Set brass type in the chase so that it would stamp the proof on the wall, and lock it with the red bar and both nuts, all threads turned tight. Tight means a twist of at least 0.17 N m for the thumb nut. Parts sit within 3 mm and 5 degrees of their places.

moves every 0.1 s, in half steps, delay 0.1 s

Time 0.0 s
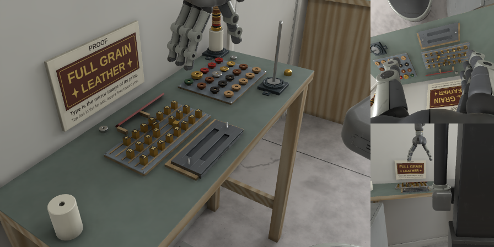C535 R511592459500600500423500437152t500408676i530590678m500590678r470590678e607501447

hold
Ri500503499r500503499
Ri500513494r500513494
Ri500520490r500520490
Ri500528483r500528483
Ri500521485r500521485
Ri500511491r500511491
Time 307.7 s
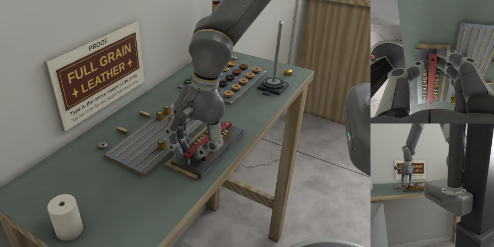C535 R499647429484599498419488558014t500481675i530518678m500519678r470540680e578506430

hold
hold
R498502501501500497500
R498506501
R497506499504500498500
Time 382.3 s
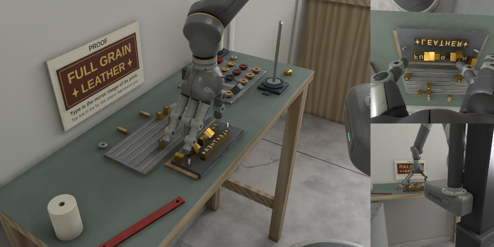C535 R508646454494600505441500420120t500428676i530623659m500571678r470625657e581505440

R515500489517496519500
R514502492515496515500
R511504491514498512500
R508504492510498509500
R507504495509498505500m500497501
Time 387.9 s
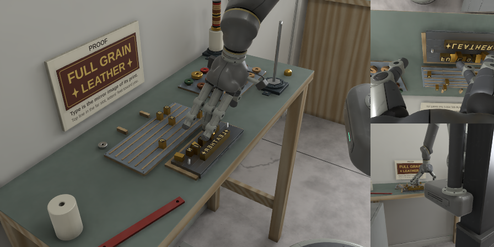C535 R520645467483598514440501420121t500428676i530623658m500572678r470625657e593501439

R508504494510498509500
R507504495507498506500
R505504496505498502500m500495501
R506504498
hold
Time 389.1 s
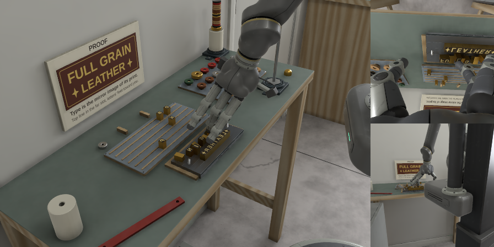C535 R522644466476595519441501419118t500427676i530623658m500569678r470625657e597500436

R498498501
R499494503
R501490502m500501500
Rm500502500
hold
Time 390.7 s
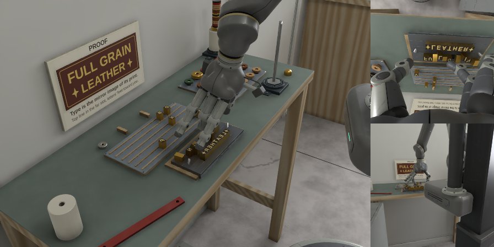C535 R513642453486598512441502419076t500443676i530622660m500542673r470625657e590502436

R465500454489498489500t500509498m500489487
R466500456489500489500t500511491m500490493
R470500460492500491500t500512487m500490498
R474502465492500492500t500512484m500488499
R479502470493500494500t500511489m500493500
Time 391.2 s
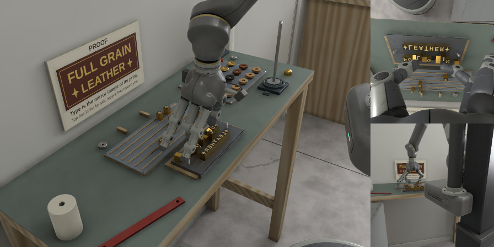C535 R505642441496600504442501419041t500461664i530622660m500525660r470625657e580505436

R481502476495500493500t500508494m500495500
R486504482496500495500t500506498m500496500
R490504487497500497500t500505500
R495504493t500505501
R497504497t500507501
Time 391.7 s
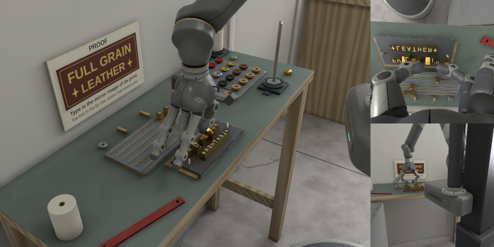C535 R502643437500600501441501419024t500471657i530622660m500519660r470625657e575508436

R497506499
R499508498t500505500
R500512500t500504500
R500516500t500502499i500502498m500495498r500499501
R501514502t500502500i500503497m500499500
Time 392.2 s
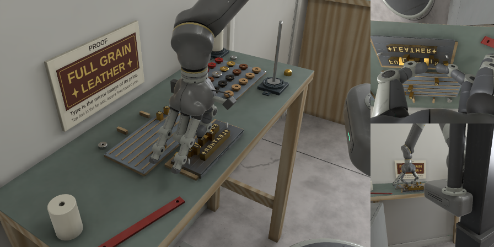C535 R501646436500600500442500419016t500478658i530622660m500517660r470625657e573509436

R500510500t500503498i500502498m500495498r500498501
Rt500501500i500505496m500502501r500500499
R500502500t500501500r500501499
Ri500503497
hold
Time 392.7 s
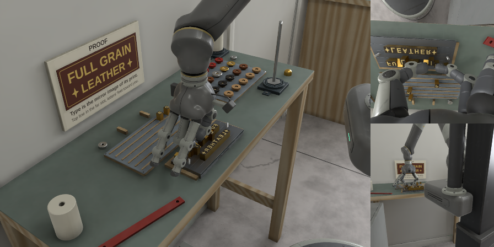C535 R501647436500600500442500419014t500480658i530625657m500517660r470625657e572509436

hold
R502506499499492498500
R503512501498488496500
R501512502498492496500
R498510501
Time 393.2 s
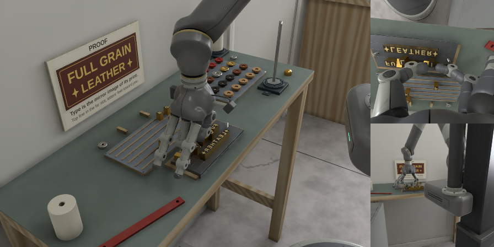C535 R501649437502600500446501416015t500480658i530625657m500517660r470625657e570510437

R500506500500498500500
R500504500
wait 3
Rt500501500m500499500
Rt500503499i500497503m500496498r500497503
Rt500504500i500501500m500497500r500500499
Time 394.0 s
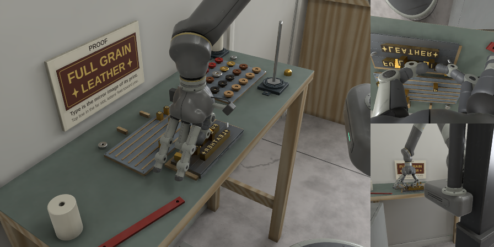C535 R501650437502600500447501415014t500480658i530625657m500517660r470625657e569511438

Rt500501500i500499500m500499500r500499500
Rt500502499i500498502m500497499r500498502
Rt500499500i500501499m500499500r500503497
Rt500501499i500502498m500497499r500503497
Rt500502501i500504497m500499501r500504496
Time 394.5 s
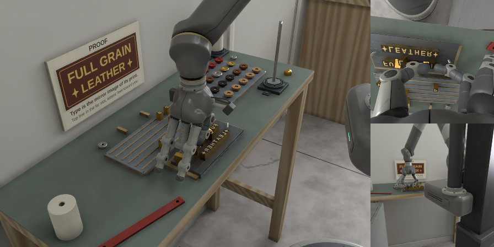C535 R501650437502600500447501415008t500482657i530622660m500513659r470620661e569511438

Rt500501500i500502498m500499500
Rt500502499i500499501m500496498r500501499
Rt500503498i500492506m500495497r500496503
R500498500m500494497r500494505
R496496502498504496500i500492506r500494504
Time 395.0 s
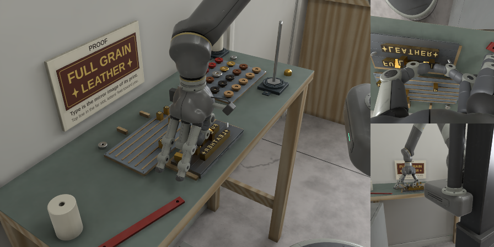C535 R501650437502600500447501415007t500483658i530616664m500513659r470613667e569511438

R492496506494510492500i500492505r500496503
R489500509490510487500t500504498i500492505r500497502
R489502509489504485500i500492505r500495503
R492502508491500489500i500492505r500498502
R495502504i500492505r500497502
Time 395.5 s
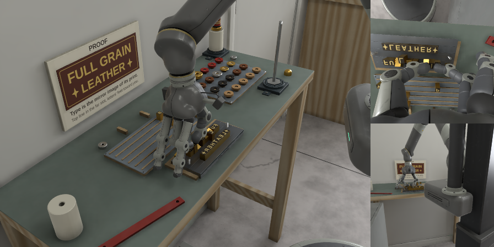C535 R499650438513599492443501418007t500483658i530605671m500513660r470607671e564515442

Ri500492504r500496502
Ri500493503r500497502
hold
Ri500497502r500498501
Ri500498501r500499500
R500500500
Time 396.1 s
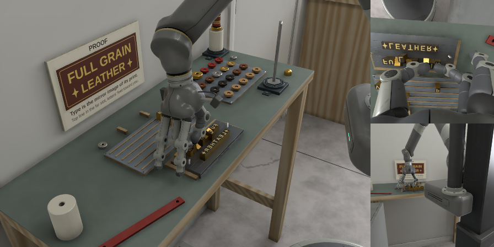C535 R499650438513599492443500418007t500483658i530595676m500513660r470602673e563515442

R498500501499502503500r500498501
R498500501500502504500r500496502
R502502499503500507500
R504502498506500508500
R503500497507500510500r500498501
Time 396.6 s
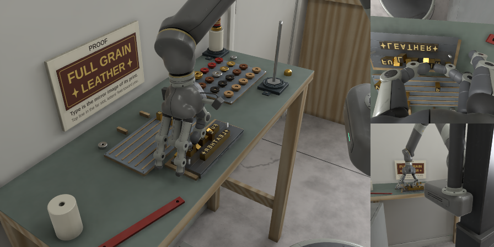C535 R499651438508599493442499419007t500483658i530594676m500513660r470599675e565514441

R503500497507500510500
R504500498506500508500
R502500499505500507500
hold
hold
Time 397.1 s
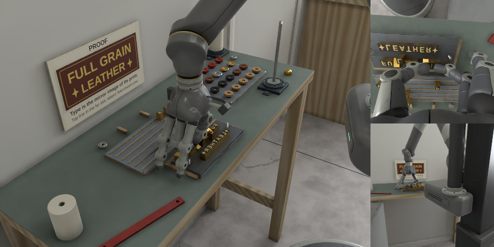C535 R499651438501600498442499418007t500483658i530594676m500513660r470598675e568512439

hold
Rt500502499m500497499
Rt500500499m500499500
Rt500498500m500502500
Rt500497500m500503500
Ri500506497m500504500r500505497
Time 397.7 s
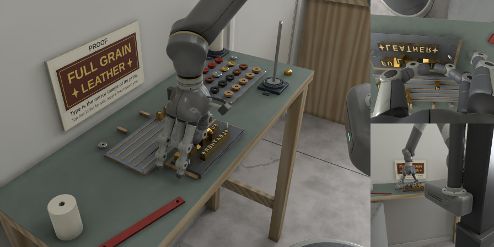C535 R499651438501600498442499418008t500482657i530594676m500514660r470598675e568512439

Ri500516491r500515491
Ri500517491m500502500r500520487
Ri500516490r500516489
Ri500514490r500512491
Ri500512491r500508494
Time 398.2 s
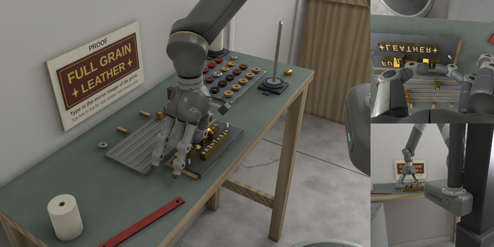C535 R499651438501600498442499418014t500480658i530613666m500517660r470617663e568512439

Ri500509493r500505495
R500498500r500502498
R500494500r500502498
R500490500r500505496
R500484500
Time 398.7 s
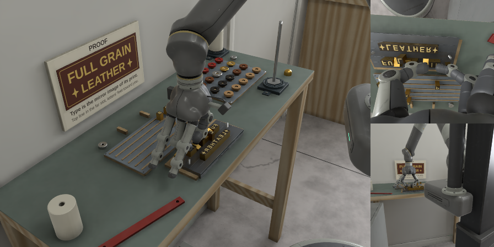C535 R499650438501600498442499418014t500480658i530624657m500517660r470621660e569511439

R500476500r500503497
R500476500
R500482500
R500490500
hold
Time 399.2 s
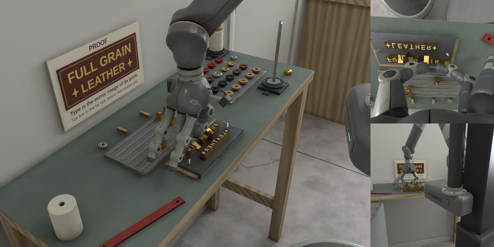C535 R499645438501600498442499418014t500480658i530624657m500517660r470625656e572509438

hold
hold
R500496504499500498500t500492500m500509500
R501494508498500496500t500483500m500517500
R504494514496500495500t500481507m500524513
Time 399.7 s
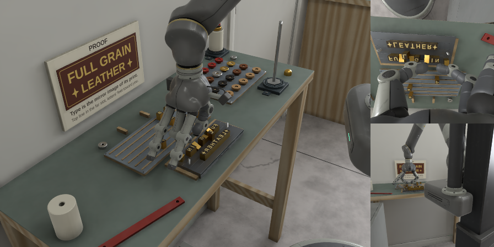C535 R499644439502600497442499418028t500474658i530624657m500525660r470625656e572509439

R505496517496500495500t500477517m500522517
R507498521495500493500t500474516m500525514
R506498525494500492500t500472511m500526507
R505500528495500489500t500475504m500522502
R508502529495500487500t500484501
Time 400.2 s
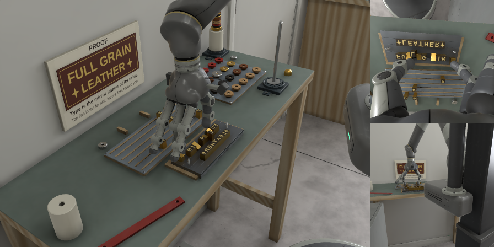C535 R501643445510599493442500418105t500436676i530624657m500565679r470625656e570511443

R508500529493500490500
R508500529493500490500t500497500
R505500528493500490500t500499500
R505502528495500489500t500499500
R507502527495500489500
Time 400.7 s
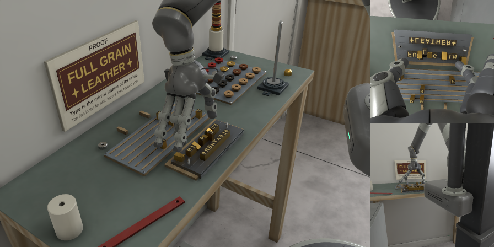C535 R503643452520597487442501418119t500428676i530624657m500570678r470625656e566514448

R506500525494500492500
R508500523494500492500
R507500521497502493500
R505500517497502493500
R504500514498500494500
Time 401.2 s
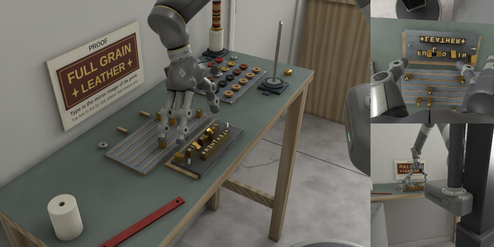C535 R505643458527595483442501419119t500428676i530624657m500570678r470625656e563517452

R503500512498500496500e489506500
R501502508498500496500
R501510502
R500520500
R502524499
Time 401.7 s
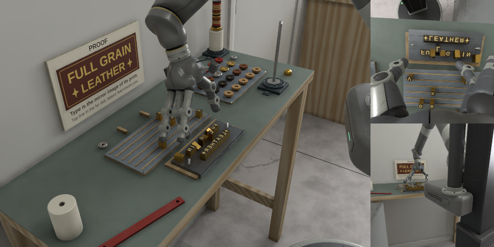C535 R505646460529594482442502419119t500428676i530624657m500570678r470625656e560519453

R504522498
R502516499
R501510497
hold
R502502499
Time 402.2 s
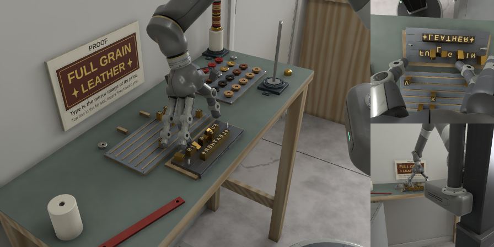C535 R506649460529594482442502419119t500428676i530624657m500570678r470625656e559521453

hold
hold
hold
R501500497
hold
R503502497m500501500
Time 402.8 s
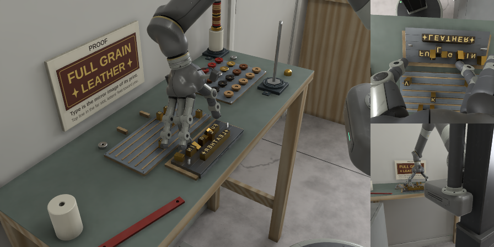C535 R506650460529594482442502419119t500428676i530624657m500570678r470625656e559521453

R505502496
R507500495502498506500
R508498494507498510500
R509494492510498513500
R511492491513498516500
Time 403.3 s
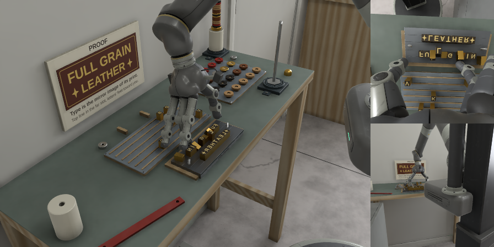C535 R507649459522596485441501419120t500428676i530624657m500571678r470625656e563517451

R513490490515496520500
R515490489518496521500m500499501
R516490487518496521500
R516494487518498521500
R517496489518498521500
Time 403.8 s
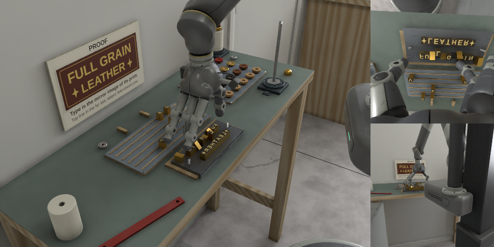C535 R509646457501600500440501420120t500428676i530624657m500571678r470625656e577507443

R517496489519496520500
R517498489519496520500
R517500489517496519500
R515502489515498515500m500498500
R511502491514498512500
